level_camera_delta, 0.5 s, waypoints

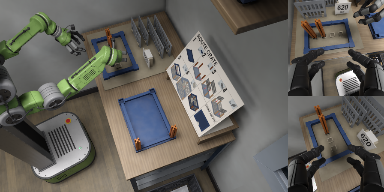R -168 1081 828, 3 80 60, 100 0 -5, 58, tips 18 -37 146, 18 37 147, -18 36 146, -18 -37 147. L -369 1065 887, 55 83 10, 17 0 -99, 59, tips 18 37 147, 18 -37 147, -18 -37 147, -18 37 147. Base. Camera 1268, -1 88 47, 100 2 0

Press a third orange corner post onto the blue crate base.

R452513658501454501501t500500500i500501500m500500500r500500500 L500500501500500500501t500499500i500500500m500500500r500500500 B500500500
